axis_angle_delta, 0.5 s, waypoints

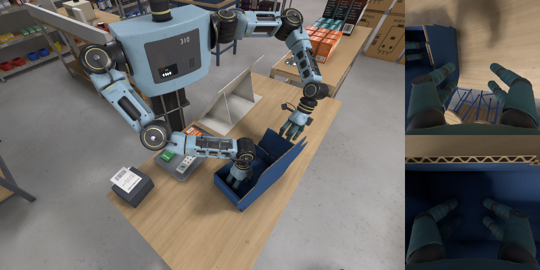R 436 64 816, 0 -1 -100, -12 99 -1, 41, tips 19 -32 130, 19 25 129, -19 26 129, -19 -30 130. L 420 338 910, 5 -39 -92, -11 91 -40, 59, tips 19 38 131, 19 -38 131, -19 -38 131, -19 38 131. Base. Camera 714 -245 1566, -59 32 -74, 53 85 -6

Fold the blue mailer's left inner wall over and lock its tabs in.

right position: -0.1 -0.1 -1.2; rotation: 0.95 0.18 -0.24 0.4; gripper: 5.0; thumb: 0.0 -0.1 0.1; index: 0.0 0.8 0.2; middle: 0.0 0.6 0.1; ring: 0.0 -0.2 0.1
left position: 1.2 -9.2 1.7; rotation: 1.00 -0.08 0.03 13.4; gripper: 7.2; thumb: 0.0 0.4 0.0; index: 0.0 -0.9 0.0; middle: 0.0 -0.5 0.0; ring: 0.0 0.4 0.0
base: 0.0 0.0 0.0
